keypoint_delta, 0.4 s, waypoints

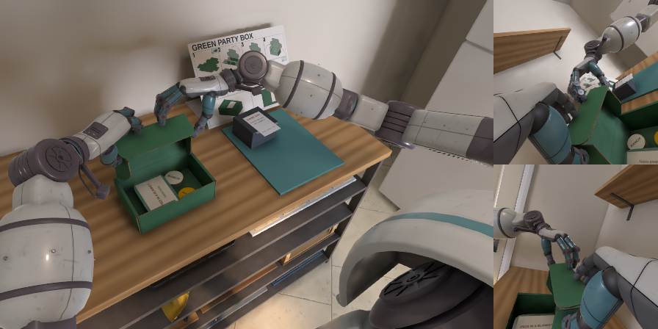R -130 573 703, -42 82 -40, -86 -50 -12, 73, tips 21 13 153, 31 105 154, 5 107 154. L -247 569 610, 2 82 57, -36 54 -76, 65, tips 20 -15 153, 30 -101 155, 6 -99 154. Base. Camera 1650, 7 71 70, 100 -9 0

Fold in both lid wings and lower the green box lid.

R506517492502495493514497479t501502500i499496499m500500500 L502518482513494514519494498t501499500i499500500m500500500 B500500500
